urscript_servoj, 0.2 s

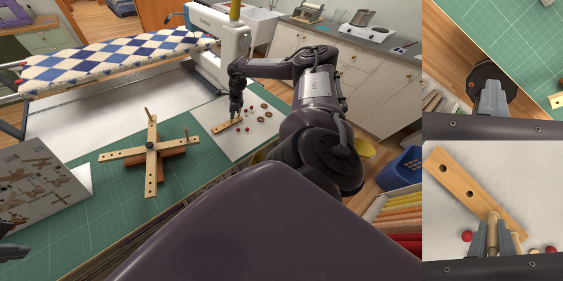R joints 101 71 -126 71 -67 11 50, 453 -553 76, 0 0 -100, 66 -75 0, 13. L joints 140 60 -128 127 -82 22 0, 384 264 263, 0 0 -100, 50 -86 0, 0. Torso joints 775. Base. Head -44 54. Camera 108 -52 657, 42 -41 -81, -69 -72 0
servoj([1.7613, 1.2341, -2.1921, 1.2409, -1.1649, 0.1968, 0.8774]) # right
rq_move(225) # right
servoj([2.4412, 1.0524, -2.2413, 2.2095, -1.4280, 0.3794, 0.0032]) # left
rq_move(255) # left
set_torso([0.775])
set_base([0.000, 0.000, 0.0000])
set_head([-0.7638, 0.9434])

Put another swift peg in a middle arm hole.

servoj([1.7656, 1.2352, -2.1910, 1.2414, -1.1704, 0.1960, 0.8758]) # right
rq_move(255) # right
